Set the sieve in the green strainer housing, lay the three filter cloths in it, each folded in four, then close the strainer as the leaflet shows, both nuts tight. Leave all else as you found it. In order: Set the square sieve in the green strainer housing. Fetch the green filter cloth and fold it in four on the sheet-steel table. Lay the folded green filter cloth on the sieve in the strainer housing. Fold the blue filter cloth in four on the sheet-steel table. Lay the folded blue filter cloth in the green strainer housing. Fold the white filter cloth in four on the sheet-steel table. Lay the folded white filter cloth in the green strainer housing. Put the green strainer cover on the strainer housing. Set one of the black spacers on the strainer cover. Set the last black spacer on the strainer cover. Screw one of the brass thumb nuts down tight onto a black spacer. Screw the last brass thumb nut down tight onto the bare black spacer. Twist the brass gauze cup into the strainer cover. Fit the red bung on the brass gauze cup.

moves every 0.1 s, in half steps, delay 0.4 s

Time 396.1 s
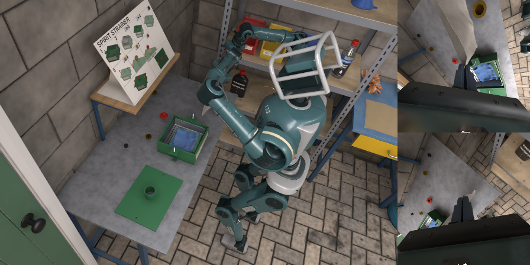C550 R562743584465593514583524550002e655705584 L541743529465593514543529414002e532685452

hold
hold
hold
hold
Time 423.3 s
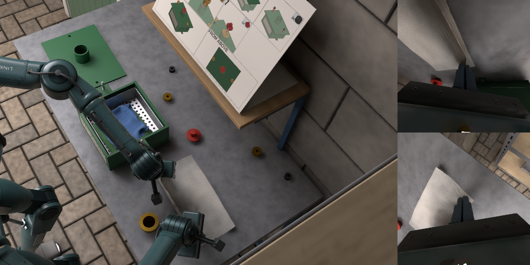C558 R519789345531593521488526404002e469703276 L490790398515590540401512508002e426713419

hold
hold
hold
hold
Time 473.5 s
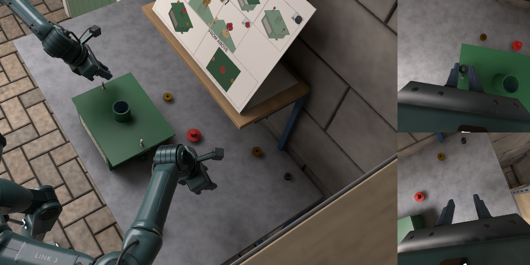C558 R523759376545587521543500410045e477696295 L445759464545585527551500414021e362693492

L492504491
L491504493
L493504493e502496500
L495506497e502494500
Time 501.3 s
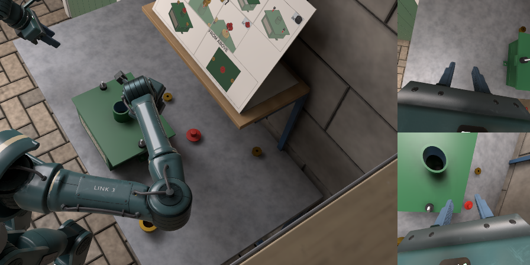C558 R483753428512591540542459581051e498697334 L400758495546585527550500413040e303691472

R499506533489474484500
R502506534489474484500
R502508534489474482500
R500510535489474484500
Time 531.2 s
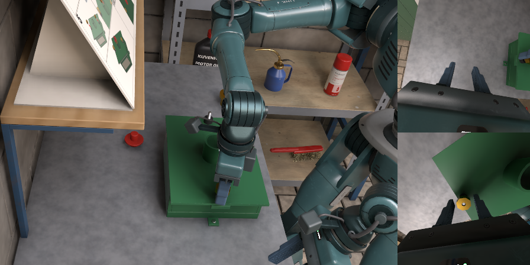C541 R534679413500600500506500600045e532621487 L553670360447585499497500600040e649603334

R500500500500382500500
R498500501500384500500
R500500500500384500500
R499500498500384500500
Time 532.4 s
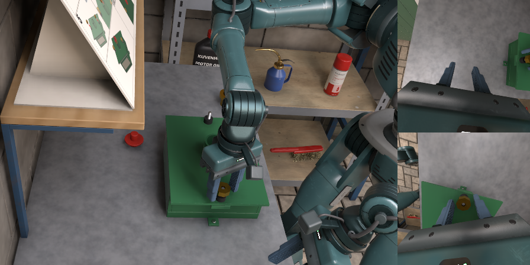C541 R534679412500600500416500445045e532618487 L553671360447585499497500600040e649603334

hold
R500500500500500500495
hold
R500500500500500500495
hold
R500500500500500500495
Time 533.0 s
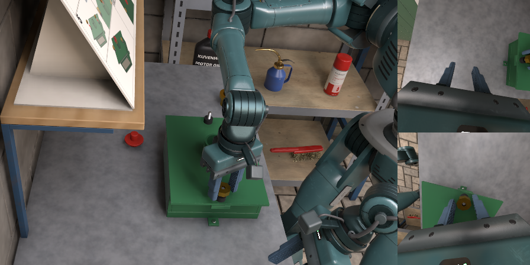C541 R534679412500600500416500446040e532618487 L553671360447585499497500600040e649603334

hold
R500500500500500500495
hold
hold
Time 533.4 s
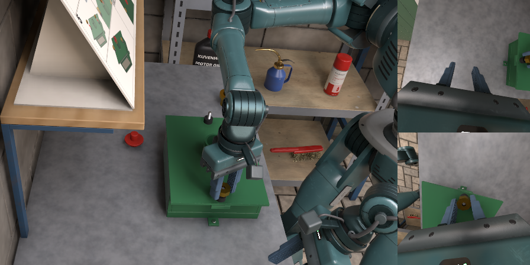C541 R534679412500600500416500446030e532618487 L553671360447585499497500600040e649603334

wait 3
R500500500500506500500
R500500500500520500500
R500500500500528500500
R500500500500530500500
R500500500500530500500
R500500500500530500500
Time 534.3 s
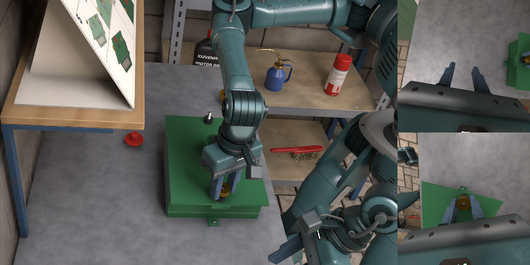C541 R534679412500600500415500447029e532618487 L553671360447585499497500600040e649603334

R500500500500530500500
R500500500500530500500
R500500500500530500500
R500500500500530500500
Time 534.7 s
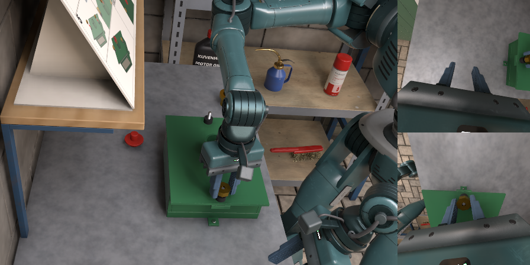C541 R534679412500600500405500467029e532619487 L553671360447585499497500600040e649603334

R500500500500530500500
R500500500500530500500
R500500500500530500500
R500500500500530500500
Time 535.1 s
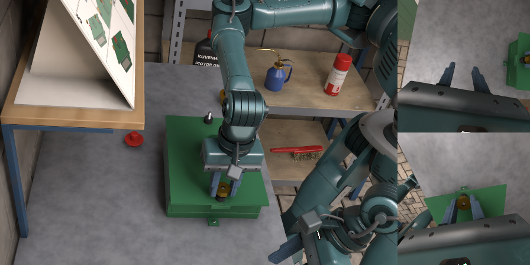C541 R534679412500600500400500490029e532619487 L553671360447585499497500600040e649603334

R501500502500530500500
R501500502500530500500
R500500500500528500500
R500500500500528500500
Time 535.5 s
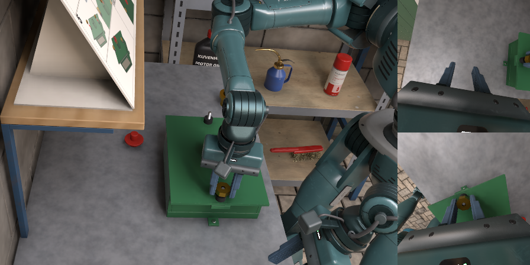C541 R534679412499600500401499514029e532620487 L553671360447585499497500600040e649603334

R500500500499524498500
hold
R500500500500502500500
hold
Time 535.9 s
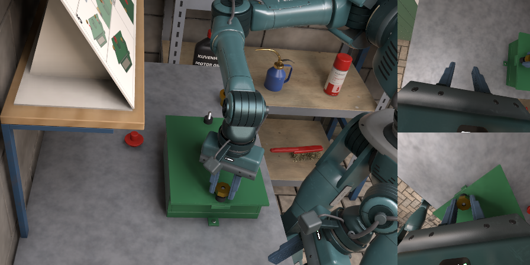C541 R534679412499600500407499536029e532620487 L553671360447585499497500600040e649603334

hold
R500500500500516500500
R500500500500546500500
R500500500500566500500
R500500500500572500500
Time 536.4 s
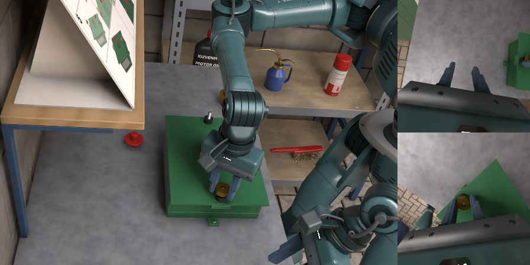C541 R534679412500600500411500545029e532620487 L553671360447585499497500600040e649603334

R500500500500572500500
R500500500500572500500
R500500500499574498500
R500500500499574498500
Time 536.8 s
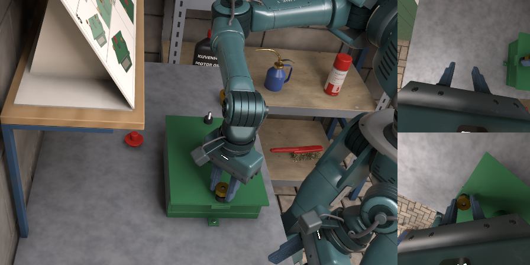C541 R534679412499600500424500565029e532621487 L553671360447585499497500600040e649603334

R500500500500572500500
R500500500500572500500
R501500502500572500500
R501500502500572500500
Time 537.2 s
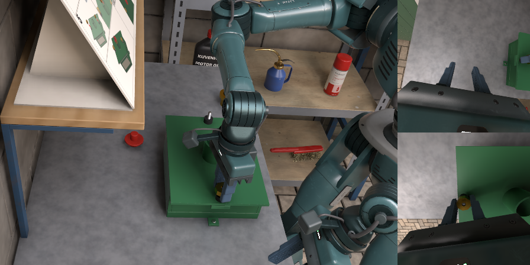C541 R534679413500600500476500597029e532622487 L553671360447585499497500600040e649603334

R501500502500574500500
R500500500500574500500
R500500500499572498500
R500500500500556500500
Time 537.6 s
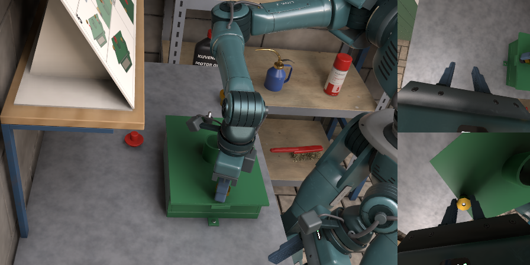C541 R534679413500600501531500595029e532624487 L553671360447585499497500600040e649603334

R500500500500526500500
hold
hold
R500500500500500500516
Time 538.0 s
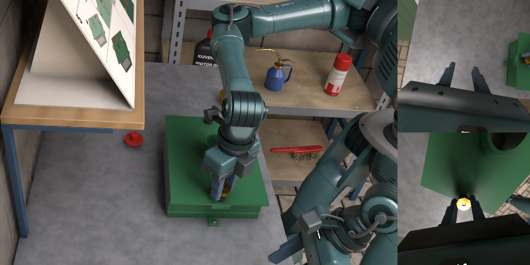C541 R534680413500600500577500564029e533625487 L553670360447585499497500600040e649603334

hold
hold
hold
hold
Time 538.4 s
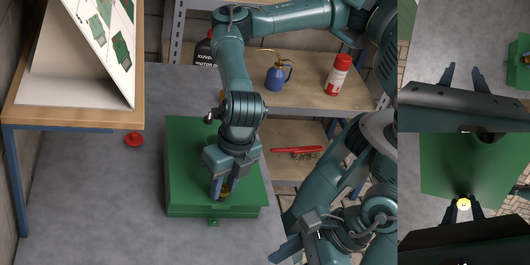C541 R534680413500600501584500555029e533625487 L553671360447585499497500600040e649603334

hold
R500500500500474500500
R500500500500426500500
R500500500500394500500
R500500500500384500500
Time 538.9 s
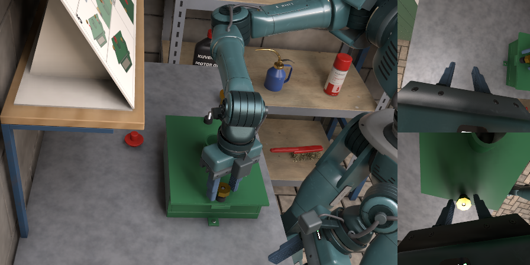C541 R534680413500600501584500555045e533625487 L553671360447585499497500600040e649603334

R500500500500382500500
R500500500500382500500
R500500500498382501500
R500500500498384501500
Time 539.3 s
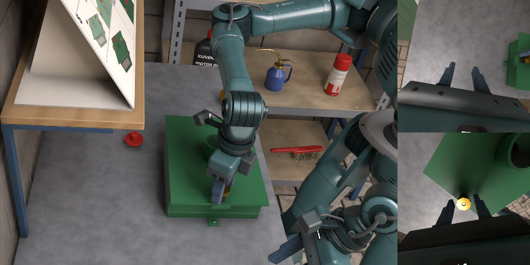C541 R534679413500600500549500587045e533624487 L553671360447585499497500600040e649603334

R500500500501384502500
R502500499501382502500
R502500499500382500500
R500500500500382500500
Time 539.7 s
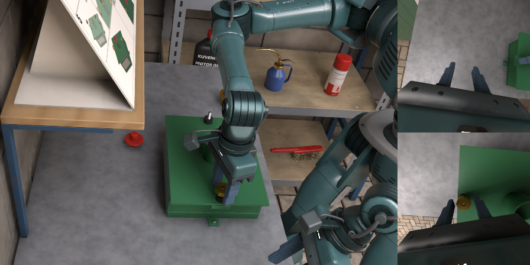C541 R534680413500600500462500592045e532623487 L553671360447585499497500600040e649603334

R500500500500384500500
R500500500500384500500
R499500498500410500500
R499500498500456500500
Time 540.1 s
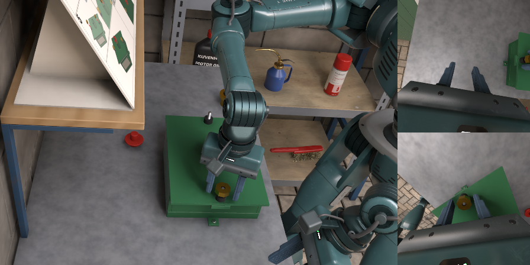C541 R534680413500600500401500517045e532621487 L553671360447585499497500600040e649603334

R500500500
hold
hold
hold
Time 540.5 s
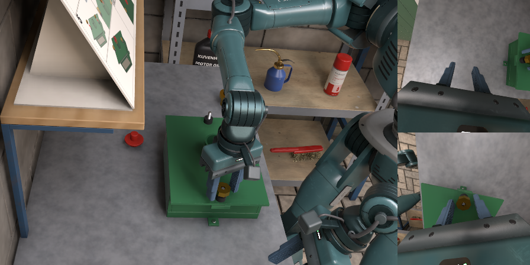C541 R534680412500600500415500447045e532620487 L553671360447585499497500600040e649603334

R500500500500500500495
hold
R500500500500500500495
hold
R500500500500500500495
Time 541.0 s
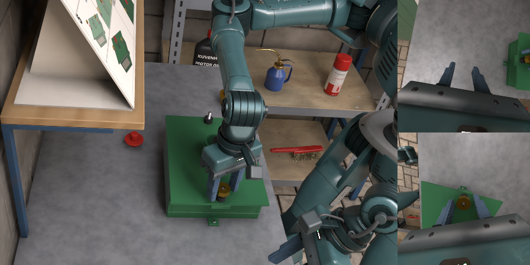C541 R534680412500600500416500445045e532620487 L553671360447585499497500600040e649603334

hold
R500500500500500500495
hold
R500500500500500500495
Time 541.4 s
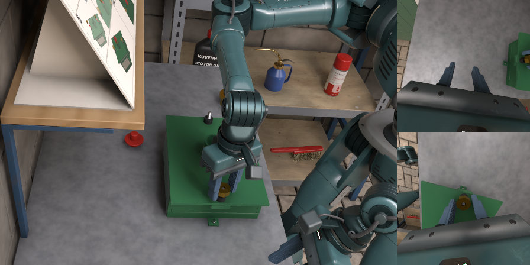C541 R534680412500600500416500445037e532620487 L553671360447585499497500600040e649603334

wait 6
R500500500500518500500
R500500500500550500500
R500500500500572500500
R500500500500578500500
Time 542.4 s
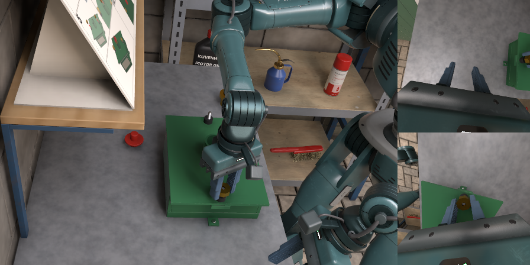C541 R534680413500600500416500445029e532620487 L553671360447585499497500600040e649603334

R500500500500578500500
R500500500500578500500
R500500500500576500500
R500500500500578500500
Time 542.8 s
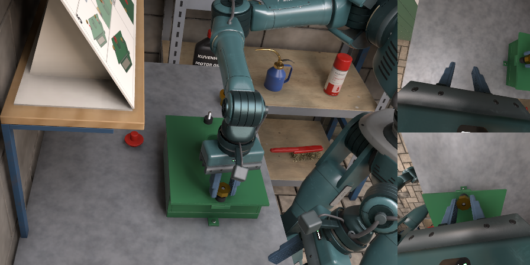C541 R534680413500600500402500482029e532620487 L553671360447585499497500600040e649603334

R500500500499578498500
R500500500499578498500
R500500500500578500500
R500500500500578500500
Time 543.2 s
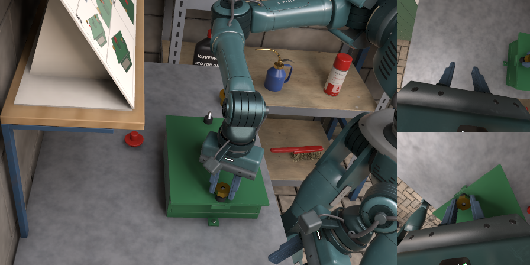C541 R534680413499600500409499540029e532621487 L553671360447585499497500600040e649603334

R500500500500578500500
R500500500500578500500
R500500500499578498500
R500500500500578500500
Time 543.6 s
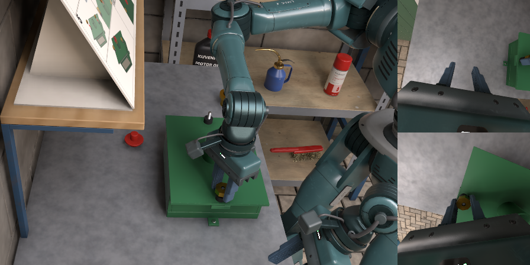C541 R534680413499600500447500585029e532623487 L553671360447585499497500600040e649603334

R500500500500578500500
R500500500500578500500
R500500500500578500500
R500500500500578500500
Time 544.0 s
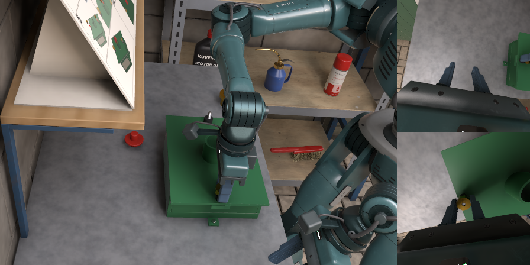C541 R534680413500600500504500600029e533624487 L553671360447585499497500600040e649603334

R500500500500578500500
R500500500499560498500
R500500500500528500500
hold
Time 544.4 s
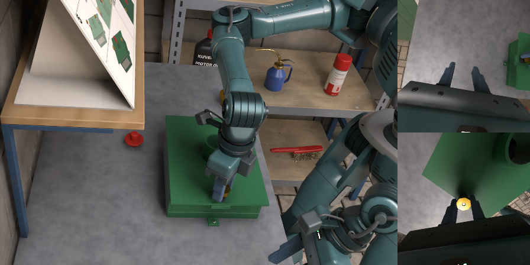C541 R534680413500600501560500580029e533626487 L553671360447585499497500600040e649603334

hold
R500500500500500500516
hold
hold
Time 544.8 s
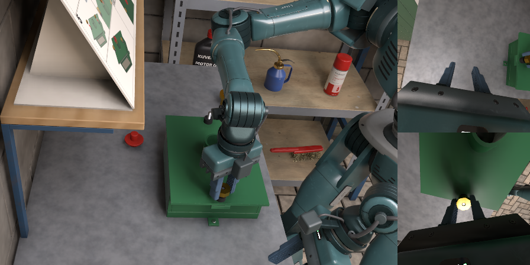C541 R534680413500600501584500555029e533627487 L553671360447585499497500600040e649603334

hold
hold
hold
R500500500500474500500
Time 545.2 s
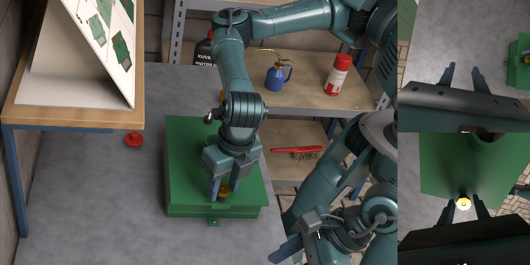C541 R534680413500600501584500555045e533627487 L553671360447585499497500600040e649603334

R500500500500426500500
R500500500500392500500
R500500500500384500500
R500500500500384500500
R500500500498382501500
